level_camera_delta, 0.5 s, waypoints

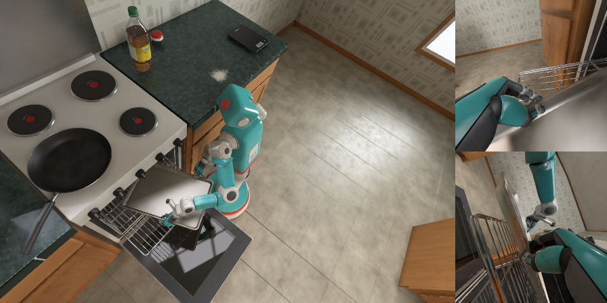R 26 1113 468, -43 78 -45, -16 -56 -81, 0, tips 10 27 82, 15 35 82, 4 34 82, -7 29 37, -14 28 34. L -121 1108 238, -61 77 19, 28 -2 96, 0, tips 10 -21 81, 15 -34 83, 4 -29 81, -7 -29 37, -14 -29 33. Camera 1726, 15 86 49, 98 -18 0

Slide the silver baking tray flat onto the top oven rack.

R489504504501506500501t505536470i498486492m497477477r500500500l500500500 L476503514500506502499t505463473i492525480m499509492r500501500l500501500
